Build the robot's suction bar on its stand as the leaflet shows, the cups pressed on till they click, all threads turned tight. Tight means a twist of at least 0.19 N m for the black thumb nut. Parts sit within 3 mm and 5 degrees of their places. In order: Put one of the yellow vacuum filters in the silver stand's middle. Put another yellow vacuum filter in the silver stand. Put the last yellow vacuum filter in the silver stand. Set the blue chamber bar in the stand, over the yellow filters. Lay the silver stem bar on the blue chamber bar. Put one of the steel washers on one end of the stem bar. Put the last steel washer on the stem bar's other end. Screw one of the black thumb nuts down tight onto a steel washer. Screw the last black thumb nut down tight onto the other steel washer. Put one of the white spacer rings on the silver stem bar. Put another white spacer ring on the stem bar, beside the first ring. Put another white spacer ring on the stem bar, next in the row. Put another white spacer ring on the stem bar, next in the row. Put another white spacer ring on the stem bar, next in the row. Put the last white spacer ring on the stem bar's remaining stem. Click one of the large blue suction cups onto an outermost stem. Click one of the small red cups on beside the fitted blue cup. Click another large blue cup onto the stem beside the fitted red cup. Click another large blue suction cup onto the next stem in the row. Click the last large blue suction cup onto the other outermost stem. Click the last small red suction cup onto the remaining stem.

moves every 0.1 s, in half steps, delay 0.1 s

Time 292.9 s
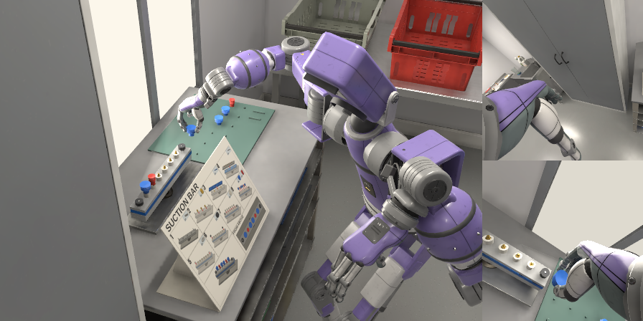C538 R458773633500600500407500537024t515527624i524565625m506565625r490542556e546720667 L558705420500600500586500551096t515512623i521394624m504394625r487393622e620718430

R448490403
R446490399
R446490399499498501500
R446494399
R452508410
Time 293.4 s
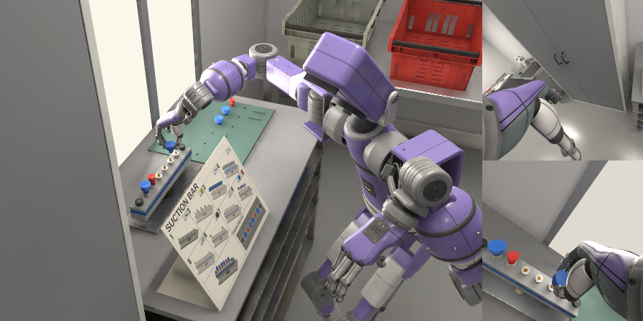C538 R443770606500600500406500535024t515527624i524565625m506565625r490542556e519721656 L558705420500600500586500551096t515512623i521394624m504394625r487393622e620718430

R460520422501498501500
R477528454
R491530483
R499522499
R500512500
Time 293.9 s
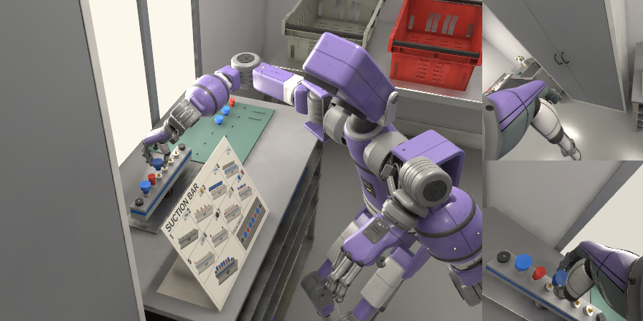C538 R436776592500600500406500534024t515527624i524565625m506565625r490542556e506723645 L558705420500600500586500551096t515512623i521394624m504394625r487393622e620718430

R500506500
hold
hold
Rt504522493m499489495r500501500
hold
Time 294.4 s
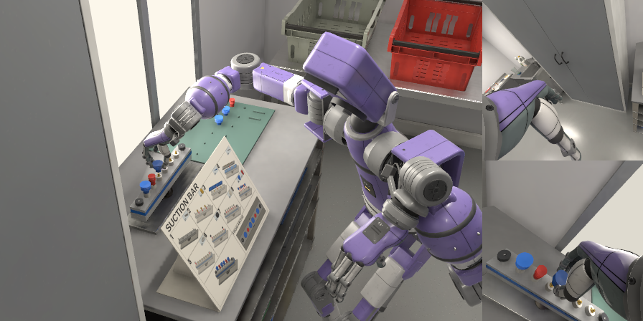C538 R436777592500600500406499534024t515527624i524565625m506565625r490542556e505723645 L558705420500600500586500551096t515512623i521394624m504394625r487393622e620718430

hold
R500502500
R499504499
R499508499
R500514500
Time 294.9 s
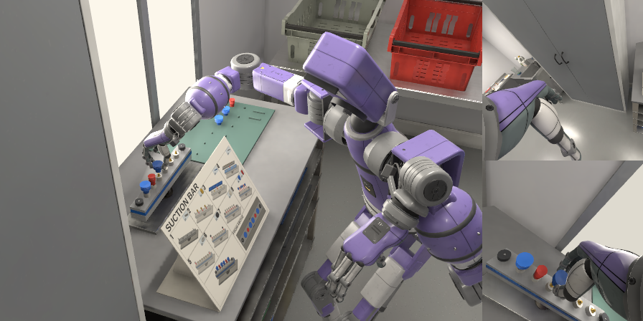C538 R436778592500600500406499534023t516527624i524566625m506565625r490543556e505723645 L558705420500600500586500551096t515512623i521394624m504394625r487393622e620718430

R500516500
R500516500
R500510500
hold
hold
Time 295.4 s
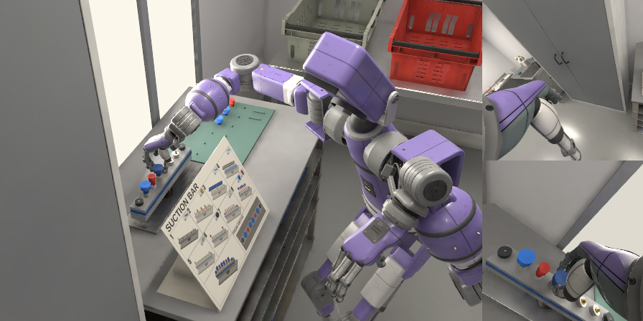C538 R436781592500600500406499534023t516527624i524566625m506565625r490543556e505724644 L558705420500600500586500551096t515512623i521394624m504394625r487393622e620718430

Rt502526491i498486495m500488495
R500504500t504538484i497480492m500483492
R500510500t504539483i497479492m500482492
R500512500t505540482i497478492m499481491
R501512499m499481491
R501516499
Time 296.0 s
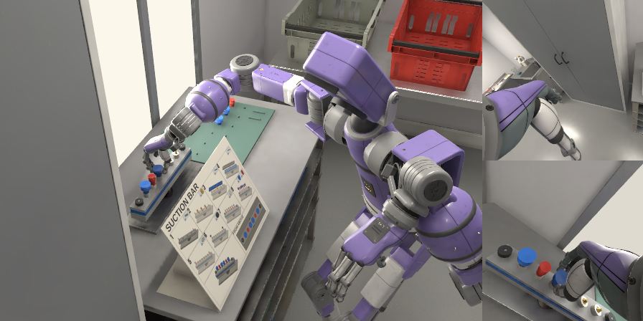C538 R436782592499600500406499534022t515528624i525565625m505564625r490543556e505725644 L558705420500600500586500551096t515512623i521394624m504394625r487393622e620718430

R500520500
R500524500
R500500500
hold
hold
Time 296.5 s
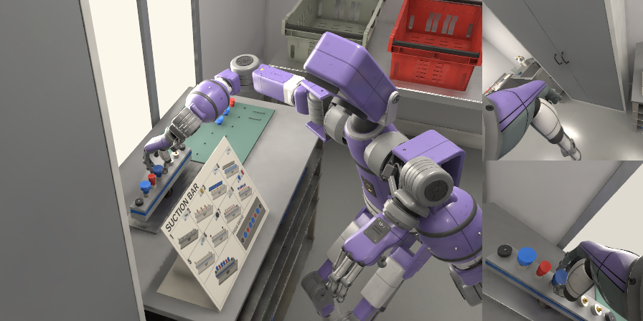C538 R436783592500600500406500534022t515528624i525565625m506565625r490543556e505725644 L558705420500600500586500551096t515512623i521394624m504394625r487393622e620718430

hold
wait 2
R501498499500500500500
R501494499
hold
hold
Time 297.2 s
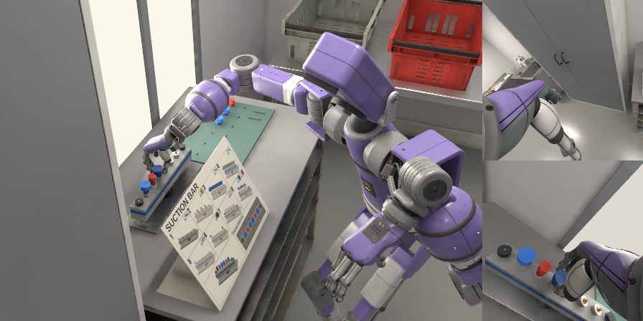C538 R436782592500600500406500534022t515528624i525565625m506565625r490543556e505725644 L558705420500600500586500551096t515512623i521394624m504394625r487393622e620718430

hold
R501496499t502521493i498489497m500490496
R501498499t500499500i500499500m500499500
Ri500501500m500501500
Rt500499500i500501500m500501500
Rt500499500i500501500m500501500
Rt500498499i500502499m500502499
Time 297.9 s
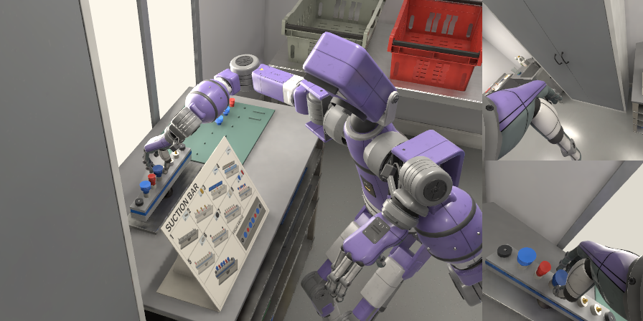C538 R436782592500600500406500534027t515526624i526568626m506568626r490543556e505725644 L558705420500600500586500551096t515512623i521394624m504394625r487393622e620718430

R500500500t500492500i499508499m500508499r500499504
Rt500491500i498510499m500512499r500498506
Ri499507500m500509500r500497507
R500498500m500503500r500499505
R501480501r500500504
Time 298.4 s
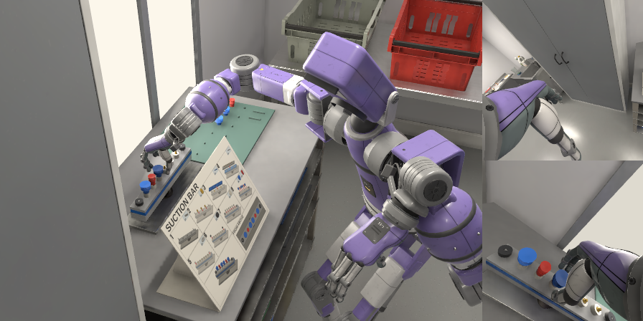C538 R436782592500600500406500534046t515517624i524578625m506579625r490540562e505725644 L558705420500600500586500551096t515512623i521394624m504394625r487393622e620718430

R503462508m501498500
R513456533500504500500i499500500
R524462560r500500501
R535482583500506500500
R539500596500506500500
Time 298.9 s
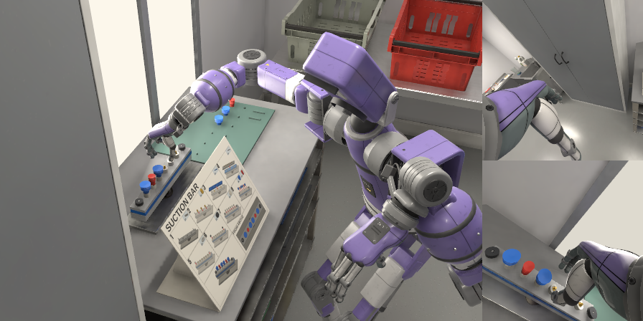C538 R440773601499600500407499536046t515516624i523578625m507577625r490541566e510722649 L558705420500600500586500551096t515512623i521394624m504394625r487393622e620718430

R541512600499506499500
R543514602500506497500
R543514602501506499500e585486543
R541512600500506500500e581492533
R541512600500506500500
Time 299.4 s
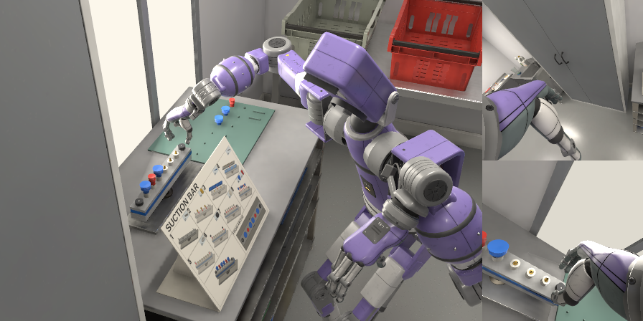C538 R451776628500600500409500541046t515516624i523578625m507577625r490541566e531718663 L558705420500600500586500551096t515512623i521394624m504394625r487393622e620718430

R541512600500506500500
R540514599500506500500
R540514599500506500500
R541514600500504500500e568492508
R543512602500506500500e561494504
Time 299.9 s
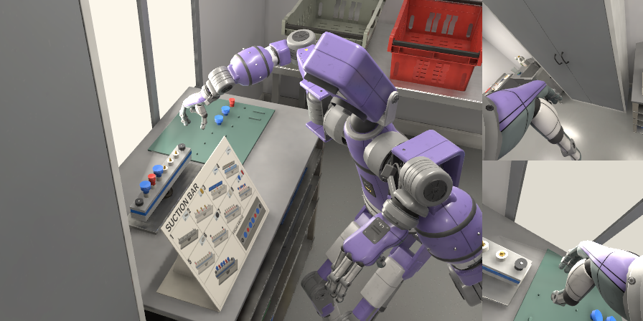C538 R462780655500600500411500546046t515516624i523578625m507577625r490541566e552714668 L558705420500600500586500551096t515512623i521394624m504394625r487393622e620718430

R542512599500506500500e552494502
R541512600500506500500e544490500
R540512599500506500500e537494498
R541514600500506500500e531498499
R539518596500506500500e523502499
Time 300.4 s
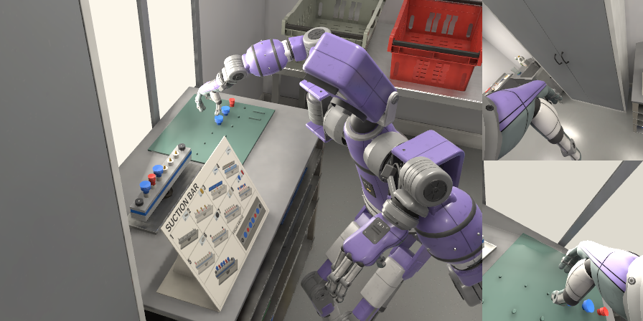C538 R473783682500600500414500550046t515516624i523578625m507577625r490541566e565713669 L558705420500600500586500551096t515512623i521394624m504394625r487393622e620718430

R538528592e517508499
R530548574500504500500
R519562547
R509554522
R503538508
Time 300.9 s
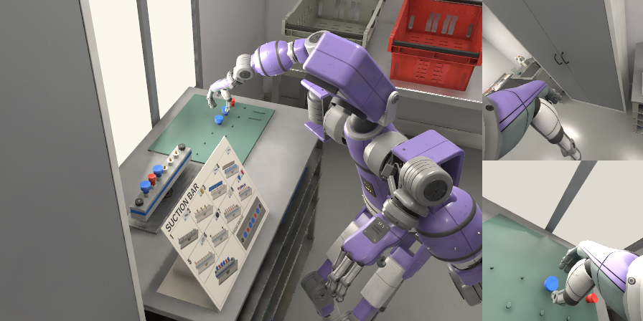C538 R481795701500600499415501553046t515516624i523578625m507577625r490541566e568716669 L558705420500600500586500551096t515512623i521394624m504394625r487393622e620718430

R500522500
R500512500
hold
R500502500
hold
hold
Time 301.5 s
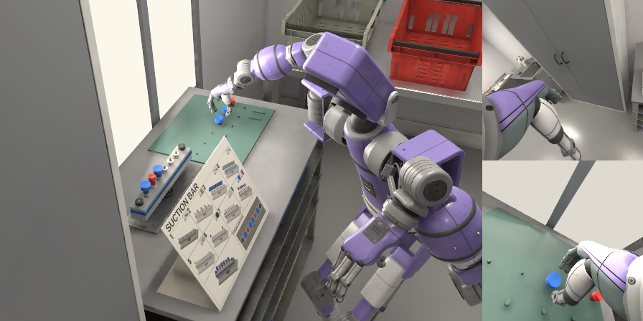C538 R481799701500600499415500553046t515516624i523578625m507577625r490541566e566718669 L558705420500600500586500551096t515512623i521394624m504394625r487393622e620718430

hold
R494514497
R490528496503500500500t500502500i500498500m500498500
R491532498t500504500i500495500m500496500
R497530500t500504500
R500518500t500504500i500496500m500496500
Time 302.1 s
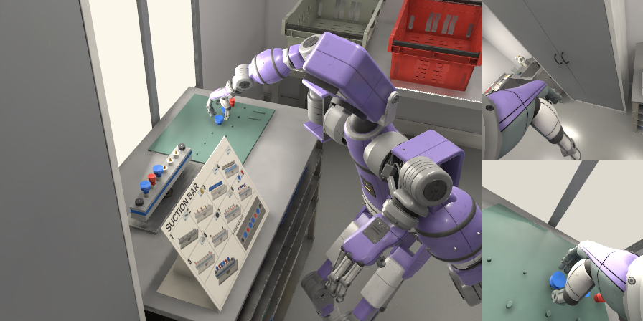C538 R479804700500600500415500553043t515518624i523576625m507575625r490541566e563720669 L558705420500600500586500551096t515512623i521394624m504394625r487393622e620718430

R500506500t500503500i500496500m500496500
Rt500503500i500496500m500496500
Rt500503500i500496500m500496500
Rt500503500i500496500m500496500
Rt500503500i500496500m500496500
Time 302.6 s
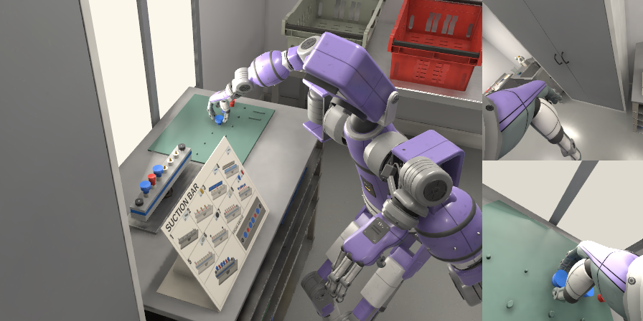C538 R479806700500600501415500553031t515523624i523569625m507569625r490541566e562721669 L558705420500600500586500551096t515512623i521394624m504394625r487393622e620718430

Rt500503500i500496500m500496500
Rt499500500i501500500m500501500
Rt500508498i500497499m499497499r500500499
Rt501517496i499493498m499493498r500500497
R500498500t502522494i498489497m499490496
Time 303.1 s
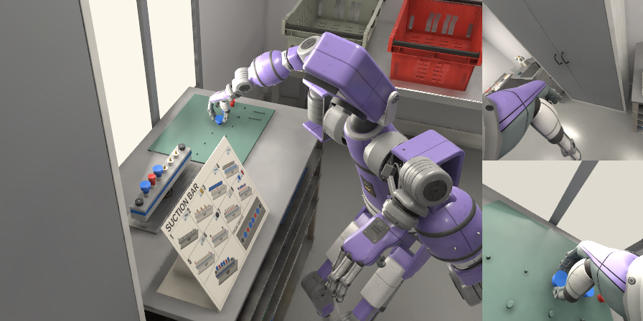C538 R479806701500600501415500553027t515524624i524567625m506567625r490541566e562721669 L558705420500600500586500551096t515512623i521394624m504394625r487393622e620718430

R500480500r500500497e511496500
R500458500t502520494i498487497m500489496r500500497e517486499
R500432500e520474499
R499412499500498500500t502521494r500500497e524466498
R486402498500496500500e514464497
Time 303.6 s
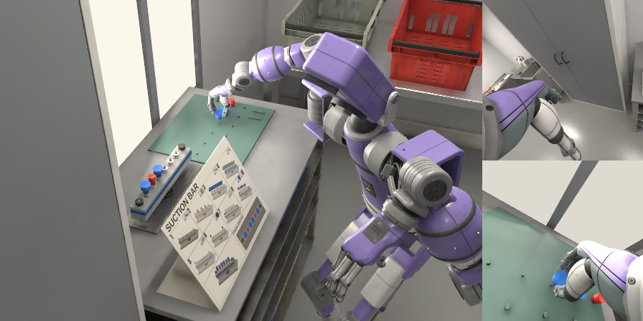C538 R479797701500600501415499553024t515526624i524566626m506565625r490541561e565718669 L558705420500600500586500551096t515512623i521394624m504394625r487393622e620718430

R467402494499494499500r500501497e494472497
R439424487499494499500
R413448480500494500500
R404474466500496500500r500501498
R407488447500496500500
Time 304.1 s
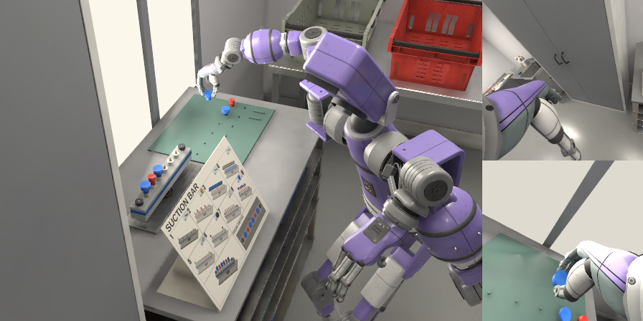C538 R467776698500600500413500549024t515526624i524565626m506565625r490542557e560712669 L558705420500600500586500551096t515512623i521394624m504394625r487393622e620718430

R425494425500494500500
R447494410501494501500e462506495
R463492398501496501500
R473492394500496500500
R481494393500494500500
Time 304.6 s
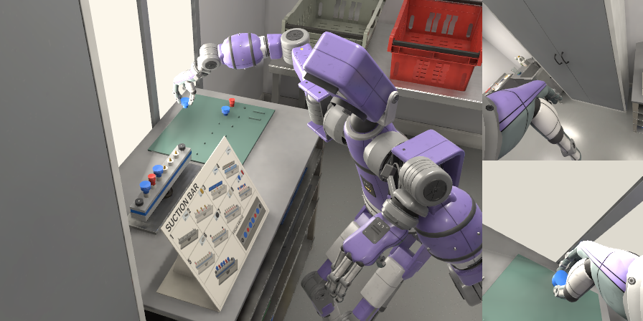C538 R449773677500600500411500545024t515526624i524565626m506565625r490542556e546713667 L558705420500600500586500551096t515512623i521394624m504394625r487393622e620718430

R484494390499494501500
R488494392500496500500
R487494390500494500500
R485494389500494500500
R487496390499494499500
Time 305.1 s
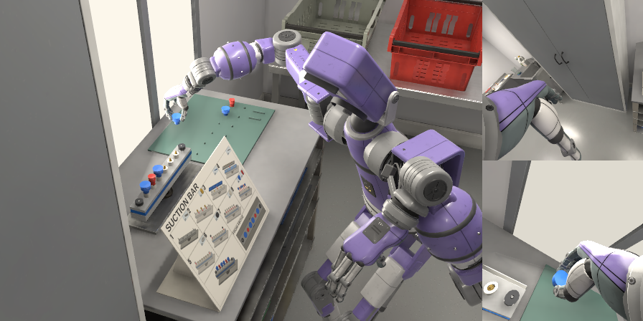C538 R445771648499600501409499541024t515526624i524565626m506565625r490542556e538713665 L558705420500600500586500551096t515512623i521394624m504394625r487393622e620718430

R488496392499494499500
R488494389
R487494390500496500500
R487500393500494500500
R489516403
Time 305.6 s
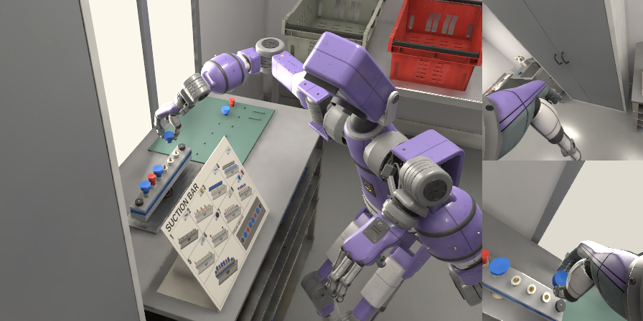C538 R442770619500600500407500537024t515526624i524565626m506565625r490542556e523718659 L558705420500600500586500551096t515512623i521394624m504394625r487393622e620718430

R492532422500496500500
R495538455
R499534483
R500522497
R500512500
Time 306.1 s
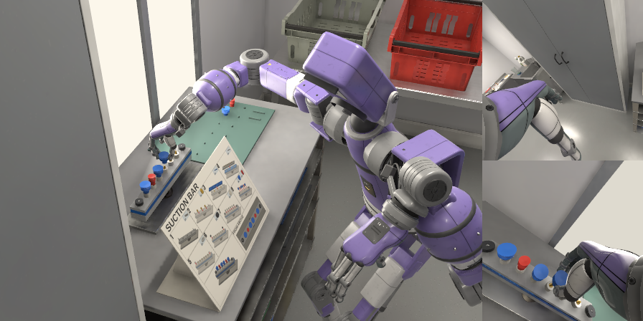C538 R440777602500600501406500534024t515526624i524565626m506565625r490542556e513723651 L558705420500600500586500551096t515512623i521394624m504394625r487393622e620718430

R499506501
hold
hold
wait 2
R499502499
R499504499
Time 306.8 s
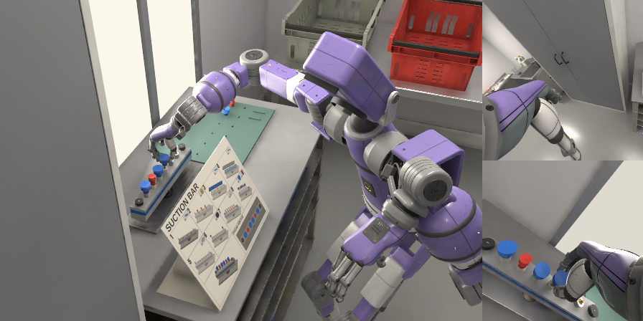C538 R440779602500600500406500534024t515526624i524565626m506565625r490542556e513723651 L558705420500600500586500551096t515512623i521394624m504394625r487393622e620718430

R499506499
R500508500
R500510500
R500510500
hold
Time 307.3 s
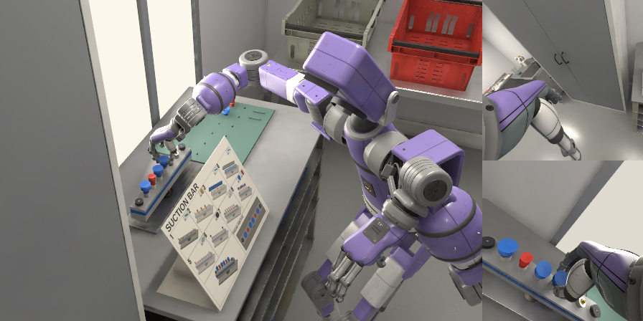C538 R439781602500600500406500534024t515526624i524565626m506565625r490542556e512724651 L558705420500600500586500551096t515512623i521394624m504394625r487393622e620718430

hold
hold
R500502500t504532488i497482493m500486494r500501500
R500508500t505538483i497479491m499482492
R500512500t505540483i497477491m499481492
R500512500t505540482
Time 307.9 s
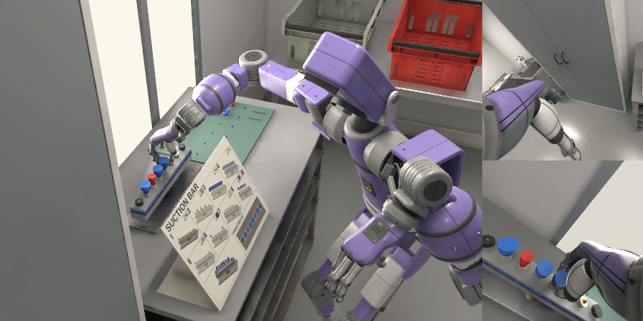C538 R439782602500600500406500534023t515527624i523565625m506564625r490543556e512724651 L558705420500600500586500551096t515512623i521394624m504394625r487393622e620718430

R500516500
R501520499
R500524500
R499502501
Ri497479492m500481491
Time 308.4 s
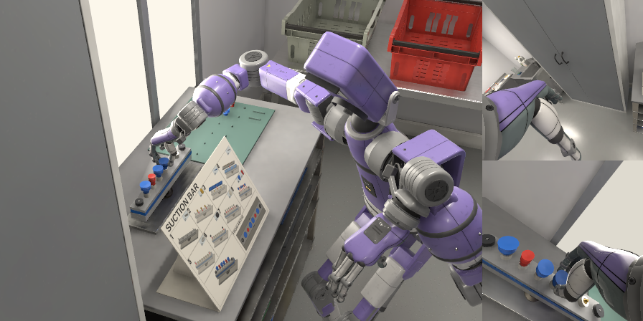C538 R439783602499600500406499534022t515527624i523565625m505564625r490543556e512724651 L558705420500600500586500550096t515512623i521394624m504394625r487393622e621718430

R499502499
hold
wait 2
R501498499
R501494499
hold
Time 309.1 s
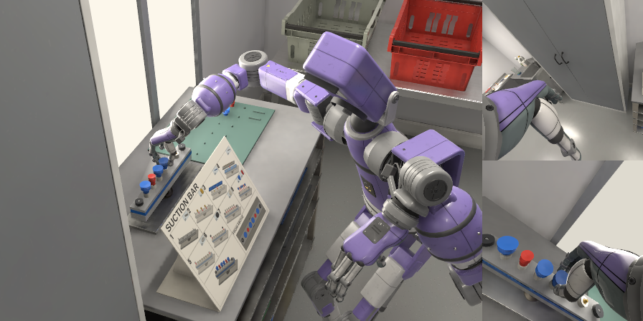C538 R439782602500600500406500534022t515527624i523565625m506565625r490543556e512724651 L558705420500600500586500551096t515512623i521394624m504394625r487393622e620718430

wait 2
R501496499t502521494i499489497m500489496
R501498499t500499500i500499500m500499500
Ri500501500m500501500
Rt500499500i499501500m500501500
Rt500499499i499501499m500501499
